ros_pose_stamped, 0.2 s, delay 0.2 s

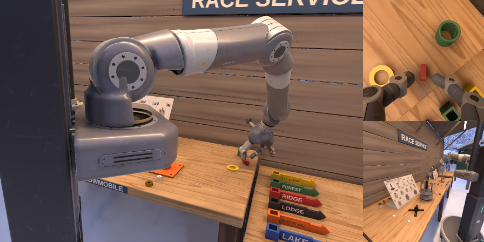R 691 325 51, -3 42 -91, 100 7 0, 30, tips 0 -28 176, 30 124 157, 0 25 178, -30 124 157. Base. Camera -21 -505 496, 38 88 -27, 92 -38 5
pose: {position: {x: 0.6905, y: 0.3251, z: 0.0513}, orientation: {x: -0.665, y: -0.716, z: -0.146, w: 0.157}}
gripper: {position: 0.0298}
thumb: {thumb_x: 0.0000, thumb_y: -0.0278, thumb_z: 0.1756}
index: {index_x: 0.0303, index_y: 0.1243, index_z: 0.1572}
middle: {middle_x: 0.0000, middle_y: 0.0253, middle_z: 0.1780}
ring: {ring_x: -0.0303, ring_y: 0.1244, ring_z: 0.1573}
base: {forward: 0.0000, left: 0.0000, turn_left: 0.000}

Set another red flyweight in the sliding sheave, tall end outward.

pose: {position: {x: 0.6912, y: 0.3262, z: 0.0305}, orientation: {x: -0.662, y: -0.718, z: -0.145, w: 0.158}}
gripper: {position: 0.0153}
thumb: {thumb_x: 0.0000, thumb_y: -0.0211, thumb_z: 0.1756}
middle: {middle_x: 0.0000, middle_y: 0.0167, middle_z: 0.1780}
ring: {ring_x: -0.0303, ring_y: 0.1244, ring_z: 0.1575}
